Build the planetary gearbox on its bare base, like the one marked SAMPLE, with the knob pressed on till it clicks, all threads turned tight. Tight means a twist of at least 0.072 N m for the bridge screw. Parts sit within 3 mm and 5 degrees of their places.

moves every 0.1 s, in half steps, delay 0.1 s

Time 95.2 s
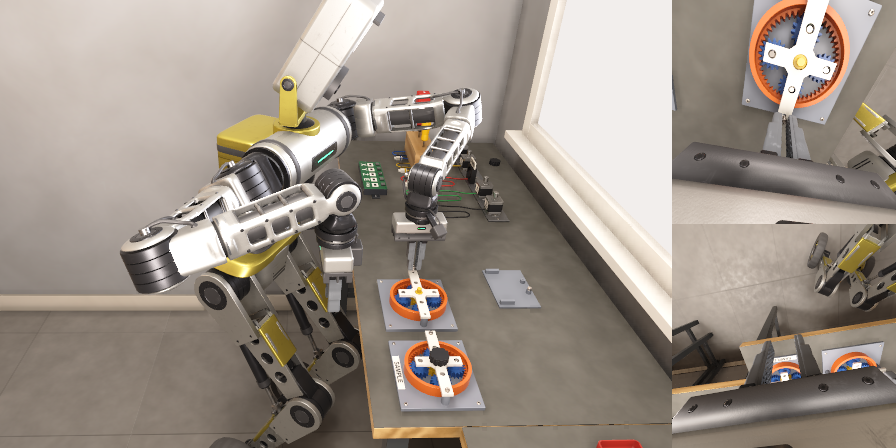C531 R504660445500600500489500599030e439622420 L551685511500600499400500491008e579613575

L500494500
L500494500
hold
hold
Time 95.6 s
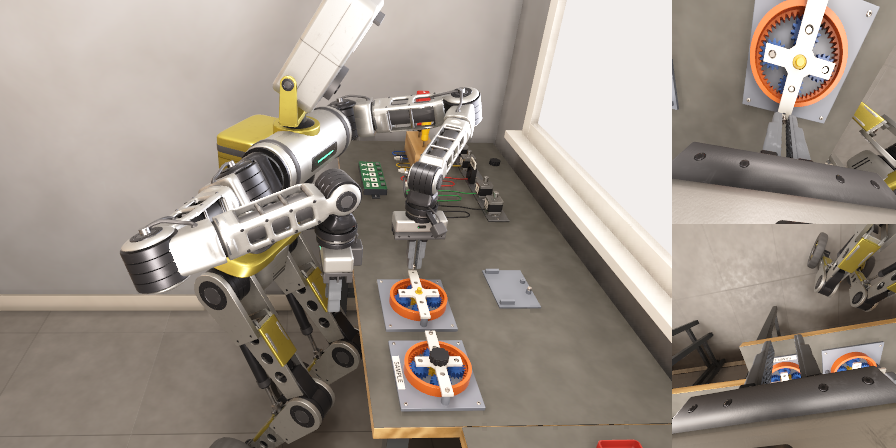C531 R504660445500600500489500599030e439622420 L551684511500600499400500491008e579612575

hold
L500502500
L499504498
L499506498
L502506499
L502508499
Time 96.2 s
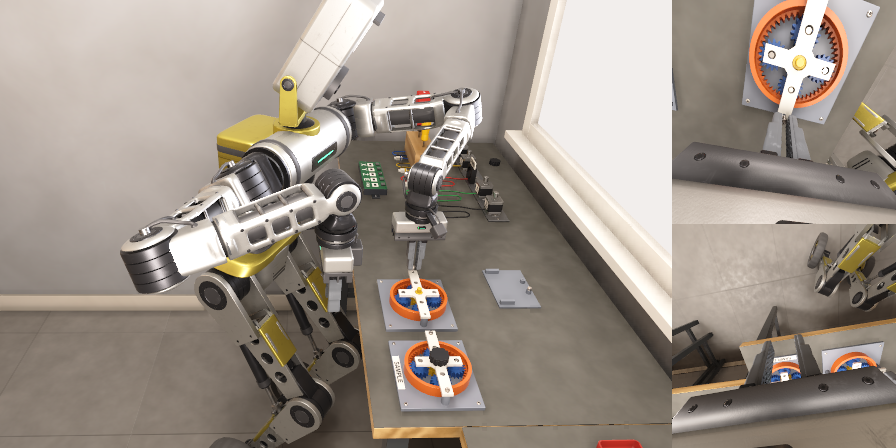C531 R504660445500600500489500599030e439622420 L551685510500600500400500491008e579613575

L500510500
L498508501502500501500
L498508501
L500506500500500500500
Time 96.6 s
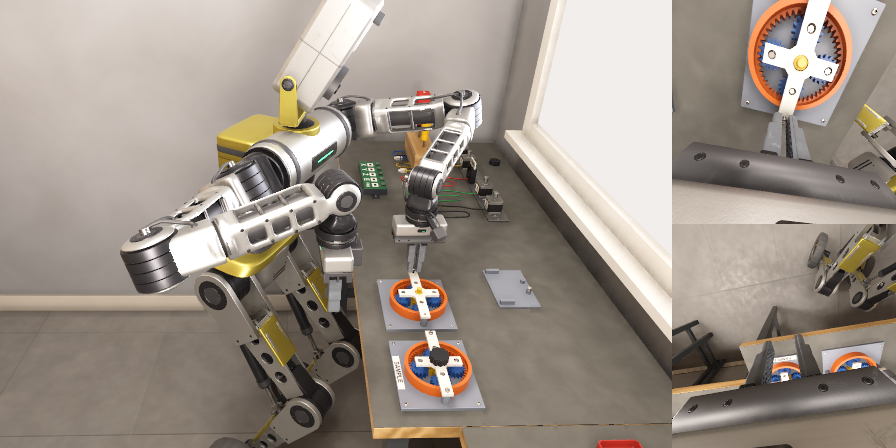C531 R504660445500600500489500599030e439622420 L551687510500600500400500491008e580614574

hold
L500500500
hold
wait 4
L500500500500500500512
